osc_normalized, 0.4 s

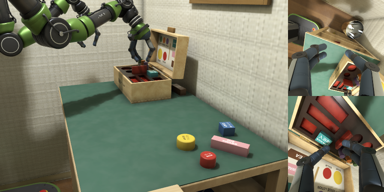R 652 21 155, 13 9 -99, -70 71 -3, 29, tips 0 -24 146, 12 23 146, -12 23 146. L 458 282 192, 0 -1 -100, 96 29 0, 45, tips 0 32 145, 12 -31 146, -12 -31 146. Base. Camera 263 -1071 397, 32 88 -34, 94 -34 0

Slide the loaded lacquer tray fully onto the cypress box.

[-0.033, 0.050, -0.021, 0.039, 0.004, -0.376, 0.53, 0.000, 0.000, 0.000, 0.000, 0.000, 0.000, 0.000, 0.000, 0.000, 0.000, 0.000, 0.000, 0.000, 0.000, 0.000, 0.28, 0.000, 0.000, 0.000, 0.000, 0.000, 0.000, 0.000, 0.000, 0.000, 0.000, 0.000, 0.000]
